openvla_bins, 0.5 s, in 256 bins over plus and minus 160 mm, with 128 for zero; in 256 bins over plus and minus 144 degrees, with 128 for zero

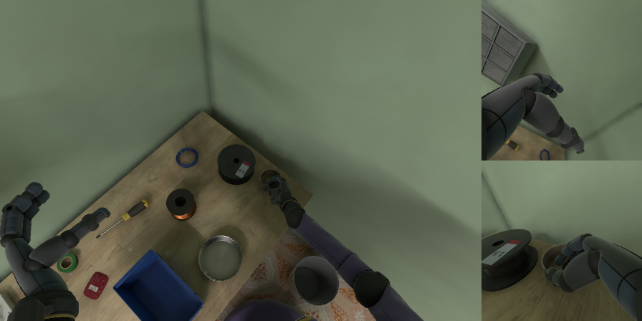R 110 100 1089, -64 -2 77, 51 -76 41, 9, tips 29 30 102, 26 54 103, 7 54 103. L -236 61 383, 30 -74 60, 95 25 -16, 83, tips 17 11 104, 26 -92 107, 7 -92 107. Camera 1049, 3 -46 -89

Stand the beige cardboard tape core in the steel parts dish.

129 128 130 128 128 128 116 122 103 134 128 141 133 128 134 130 129 126 129 128 128 128 255 128 128 128 128 128 128 128 128 128
